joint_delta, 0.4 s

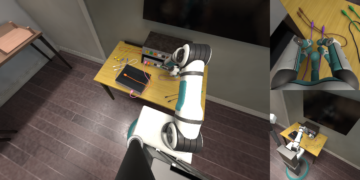R joints -16 56 93 109 -46 101, 680 -2 839, 33 -62 -71, -78 24 -58, 23, tips 0 -22 147, 21 -7 147, 9 13 147, 12 -17 93, -16 -5 147. Torso joints 714. Base. Camera -1 211 1637, 39 16 -91, 37 -93 0

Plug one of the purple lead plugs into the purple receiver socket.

R532572407542461486501t500500500i500500500m500500500r500500501l500499500 B500500500
